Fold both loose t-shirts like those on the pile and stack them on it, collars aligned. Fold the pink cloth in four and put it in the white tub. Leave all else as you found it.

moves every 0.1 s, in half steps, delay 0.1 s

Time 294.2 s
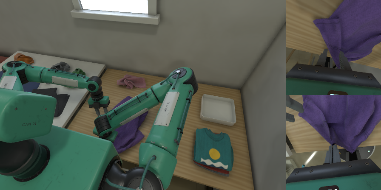C551 R439694335478596516591526467001e533608352 L431693368506592461600492497037e337618388

L505498495498500500500
hold
hold
L506512492500496502500
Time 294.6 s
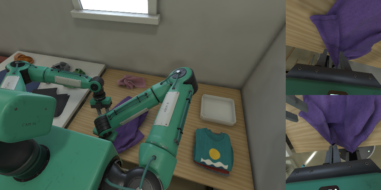C551 R439694335478596516591526467001e533608352 L432693366506591459600492498037e340618389

L509526487501494504500
L511532485501492506500
L509530485501492506500
L509528485501492506500
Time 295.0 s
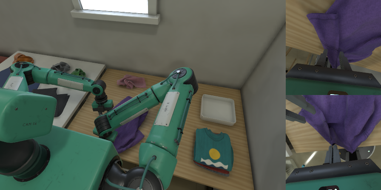C551 R439694335478596516591526467001e533608352 L434698364505592460600496502037e343621390

L507526488501492506500
L505524488500492506500
L504522491499494504500
L504522493500496502500
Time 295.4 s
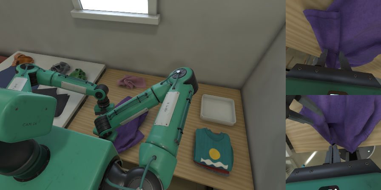C551 R439694335478596516591526467001e533608352 L435704362503592460600500508037e346624391

L502520493
L500518494
L500518494
L501518496e506506500
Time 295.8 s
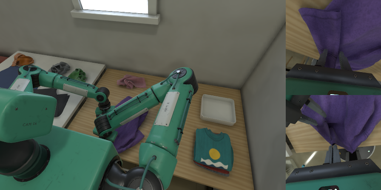C551 R439694335478596516591526467001e533608352 L436709361503592461600501509037e347627391

L501516496
L501512496
L501512496
hold
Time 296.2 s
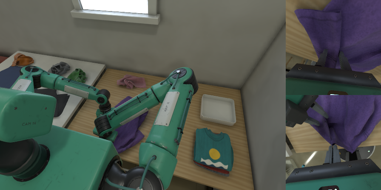C551 R439694335478596516591526467001e533608352 L436712360503592460600501509037e348628391

R500498498 L501502498
hold
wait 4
L500498498500500500496
L498498499500500500491
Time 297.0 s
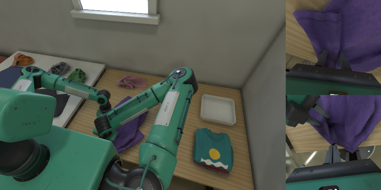C551 R439694335478596516591526467001e533608352 L436713360503592461600500509037e349629391

hold
L498498499500500500495
L497498497
L497498497500500500496
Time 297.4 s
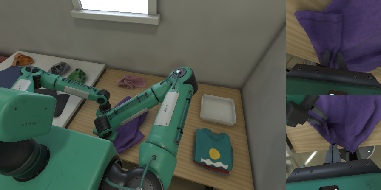C551 R439694335478596516591526467001e533608352 L435713360503592460600500509023e348629390

hold
L498500499500500500495
hold
L498498499500500502493
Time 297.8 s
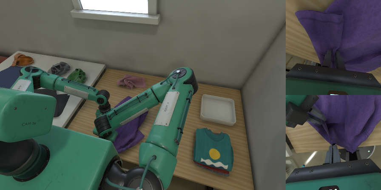C551 R439694335478596516591526467001e533608352 L435713360503592460600500509014e348629390

L495498497500500502493
L495498497502500500495
hold
L500498498500500500500
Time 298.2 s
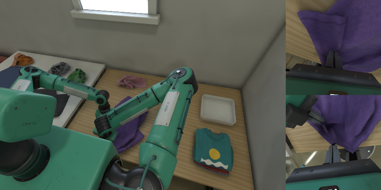C551 R439694335478596516591526467001e533608352 L434713360503592461600501509003e347629390

hold
hold
hold
R501502498500500500510
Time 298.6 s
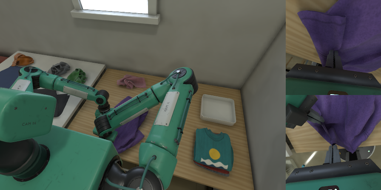C551 R439694335478596516591526467001e533608352 L434713360503592461600501509003e347629390

R501506498500500500515
R504506499
R504502499500500500508
R506500499
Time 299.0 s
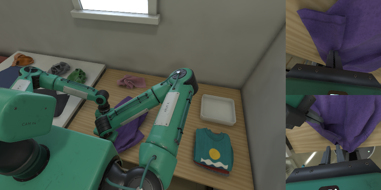C551 R439695335478596516591526467024e534609352 L434713360503592461600501509003e347629390

R508498498500500500503
R512494497498506499500
R516486496493512498503
R522478497493514498500
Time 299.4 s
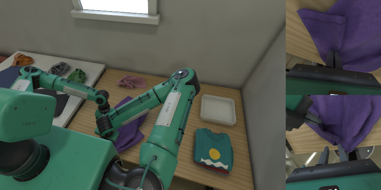C551 R441695335479597515590525464030e535609351 L434713360503592461600501509003e347629390

R530474495493514498504
R533478494493516498500
R533482494491516498500
R532490494493516496500e529484484
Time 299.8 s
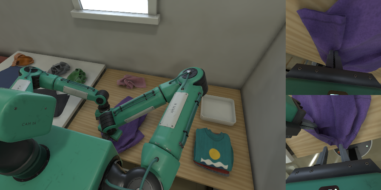C551 R448690334482598512585521452034e541605348 L434713360503592461600501509003e347629390

R532498494493518496500e525486485
R532502494493518496500e523496484
R534502496495518495503
R536506495495518495500
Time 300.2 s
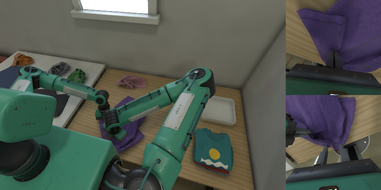C551 R454690333486599508579516441036e547603344 L434713360503592461600501509003e347629390

R535508493493518496500
R535512493493518496500
R537514493495518495503
R537520493495518495500
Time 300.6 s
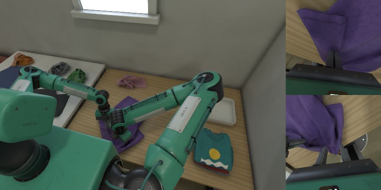C551 R462692332490599505570511430040e553604340 L434713360503592461600501509003e347629390

R537522493493518496500
R524514496495512497500
hold
hold
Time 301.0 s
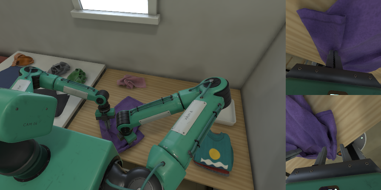C551 R469696331492600502563506422040e558607336 L434713360503592461600501509003e347629390

hold
hold
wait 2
R498498499
hold
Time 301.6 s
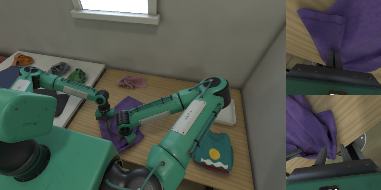C551 R468696331493600502563506422040e558607336 L434713360503592461600501509003e347629390

hold
hold
R501512496500502498497e495502505
R502526493499502496500
R502530493499504494500
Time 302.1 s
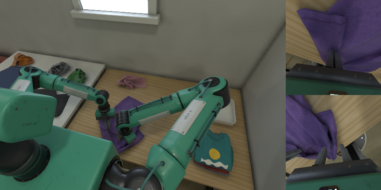C551 R468696331493600502562506422040e557607337 L434713360503592461600501509003e347629390

R503528495499504494495
R503526495499504494500
R500524494499504496500
R501522496501504496500
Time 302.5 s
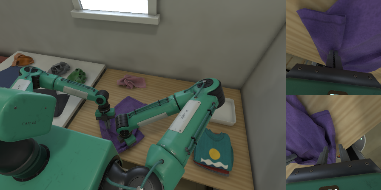C551 R469703330497600500561502420032e555612339 L434713360503592461600501509003e347629390

R501522498501502496500e494530501
R500522498499502496500e505538497
R500520498500502498497e506540492
R500518498500500500500
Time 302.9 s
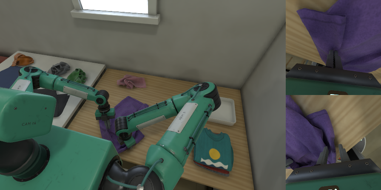C551 R469708330500600500559500419032e554618339 L434713360503592461600501509003e347629390

R500516498
R500516498e505518495
R500516498e506528490
R500514498e509532487
